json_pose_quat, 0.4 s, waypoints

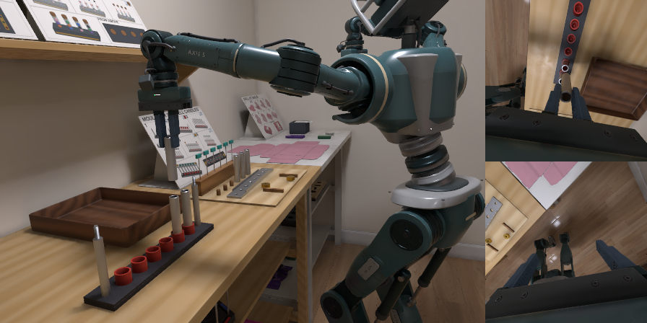R 361 -208 343, 0 0 -100, 0 -100 0, 110. L 209 674 246, -1 0 -100, 87 49 -1, 21. Base. Camera -528 1016 377, 78 -58 -23, -60 -80 -5
{"right": {"position": [0.361, -0.208, 0.343], "rotation": [0.001, -1.000, 0.000, 0.000], "gripper": 0.110}, "left": {"position": [0.209, 0.674, 0.246], "rotation": [0.006, -0.503, -0.864, 0.002], "gripper": 0.021}, "base": [0.000, 0.000, 0.000]}

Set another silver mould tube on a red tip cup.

{"left": {"position": [0.175, 0.718, 0.181], "rotation": [0.007, -0.503, -0.864, -0.001], "gripper": 0.010}}
